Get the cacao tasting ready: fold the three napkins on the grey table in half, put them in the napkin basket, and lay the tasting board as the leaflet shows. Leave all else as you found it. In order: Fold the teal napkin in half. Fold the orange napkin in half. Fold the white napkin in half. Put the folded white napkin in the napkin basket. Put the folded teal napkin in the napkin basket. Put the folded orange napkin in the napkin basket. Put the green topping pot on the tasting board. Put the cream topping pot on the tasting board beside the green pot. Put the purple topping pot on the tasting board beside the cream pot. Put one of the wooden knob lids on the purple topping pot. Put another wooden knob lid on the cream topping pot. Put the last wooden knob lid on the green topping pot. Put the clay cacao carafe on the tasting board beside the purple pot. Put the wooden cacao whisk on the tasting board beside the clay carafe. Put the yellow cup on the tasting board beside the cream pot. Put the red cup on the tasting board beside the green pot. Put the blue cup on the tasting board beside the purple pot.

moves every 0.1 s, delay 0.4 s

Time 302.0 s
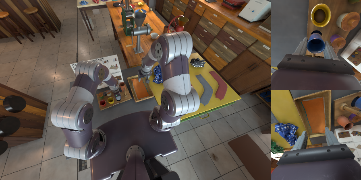C561 R518653362495599514405500470060e530542311 L461690339500600500461500592054e458569310

hold
hold
hold
L499499499
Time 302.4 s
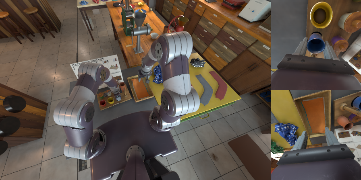C561 R518653362495599514405500470060e530542311 L461692339500600500461500592054e458571310

L498499499
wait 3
L500500499
L501502499
L501503500
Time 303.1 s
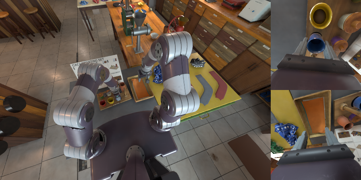C561 R518653362495599514405500470060e531542311 L461692339500600500461500592054e457571310

L501503500
L500503500
L500504499
L500504499
L500503498
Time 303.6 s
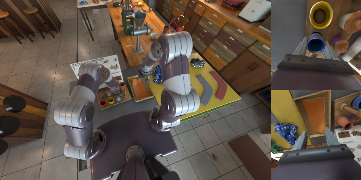C561 R518653362495599514405500470060e530542311 L461693339500600500461500592054e458572311

L499503498
L499503499
L500503499
L500503499
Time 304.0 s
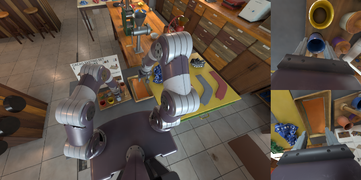C561 R518653362495599514405500470060e530542311 L461695339500600500461500592054e458574312

L500504499
L500504499
L500503499
L500499499
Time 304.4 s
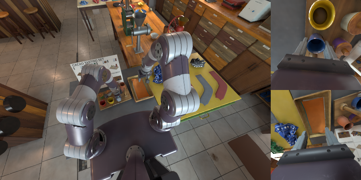C561 R518653362495599514405500470060e530542311 L461697339500600500461500592054e458575312

hold
hold
hold
hold
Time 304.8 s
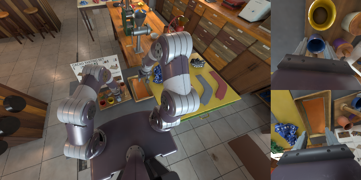C561 R518653362495599514405500470060e531542312 L461698339500600500461500592054e458576313

hold
L499499499500500500511
hold
hold
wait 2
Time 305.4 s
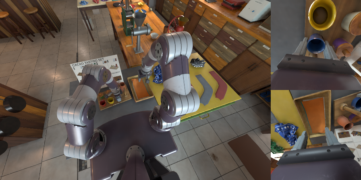C561 R518653362495599514405500470060e530542311 L461698339500600500461500592063e458576313

hold
L500494499
L500487499
L500480499
L500476498
L500474499
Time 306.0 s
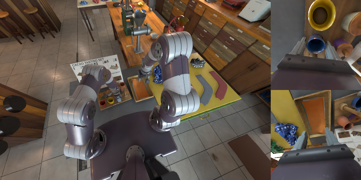C561 R518653362495599514405500470060e530542311 L461697339500600500461500592065e458575312

L499475499
L494476498
L489478496500500500503
L485481495
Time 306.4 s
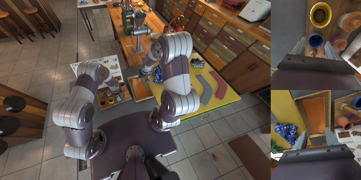C561 R518653362495599514405500470060e530542311 L461688339500600500461499592065e457567309

L483484494
L480487493
L477490492
L476492492
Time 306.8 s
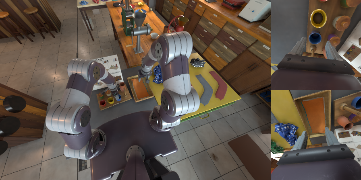C561 R518653362495599514405500470060e530542311 L457678338500600501461499592068e454560304

L476492493499500500503
L477492492
L477492493
L477491493
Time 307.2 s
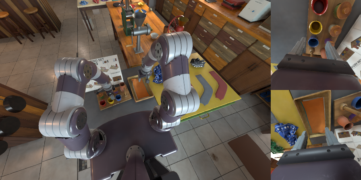C561 R518653362495599514405500470060e531542311 L448674335500600501461499592068e449556301

L476491492
L476491492
L477492492500499501503
L477492493
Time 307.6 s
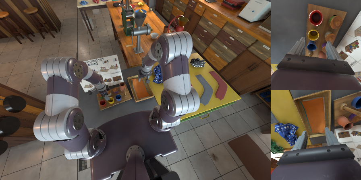C561 R518653362495599514405500470060e531542311 L438671332501600500461500592071e443553298

L477492493
L477491493
L476491493
L476492492
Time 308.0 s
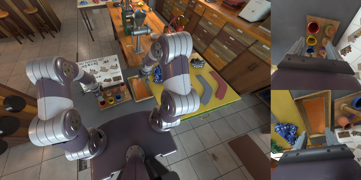C561 R518653362495599514405500470060e531542312 L427667329500600500460500592074e437550294

L477492492500500500503
L477492492
L477491493
L477491493499500501500
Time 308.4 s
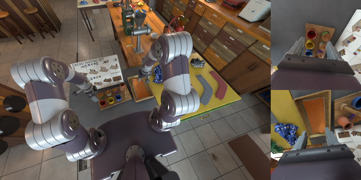C561 R518653362495599514405500470060e531542312 L418664327500600500460500592074e432548291

L477491493
L480493493
L483494494500500501503
L487495495
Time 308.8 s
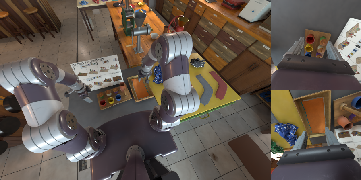C561 R518653362495599514405500470060e531542312 L409661324501600500461500592077e428547287

L491496496
L496497498500500500500
hold
L500499499
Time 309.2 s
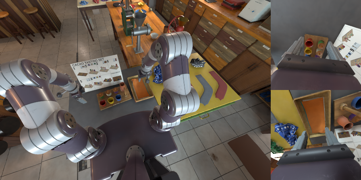C561 R518653362496599514405500470060e531542312 L401658321500600500461500592080e425546285

hold
hold
hold
hold
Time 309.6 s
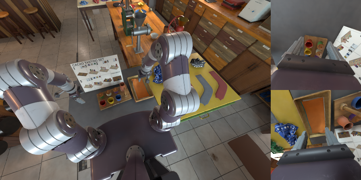C561 R518653362496599514405500470060e531542312 L400658321500600500461500592080e424546285

hold
hold
hold
hold
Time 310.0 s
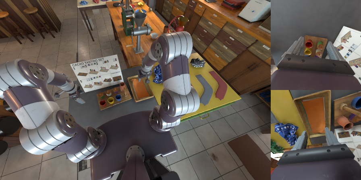C561 R518653362496599514405500470060e531542312 L400658321500600500461500592080e424546285

hold
hold
hold
hold
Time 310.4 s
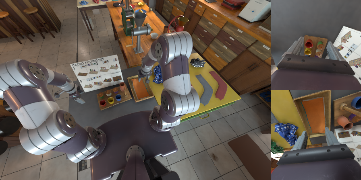C561 R518653362496599514405500470060e531542312 L400658321500600500461500592080e424546285

done
